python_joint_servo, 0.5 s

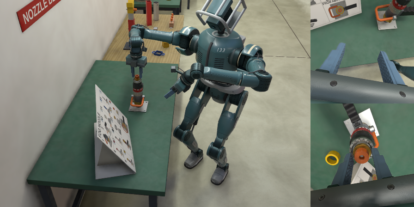R joints 105 55 -89 99 -80 102 -157, 461 -279 229, 2 0 -100, -37 93 -1, 35. L joints 103 32 -89 90 -66 59 -20, 519 4 261, 16 -63 -76, -97 -25 0, 62. Torso joints 341. Base. Camera 1524 752 1114, -62 -52 -59, -64 77 -1
right.servo_j([1.841, 0.959, -1.548, 1.722, -1.390, 1.776, -2.736])
right.gripper.move(0.035)
left.servo_j([1.796, 0.565, -1.560, 1.577, -1.153, 1.032, -0.343])
left.gripper.move(0.062)
torso.move(0.341)
base.move(0.000, 0.000, 0.000)

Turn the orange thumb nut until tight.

right.gripper.move(0.000)
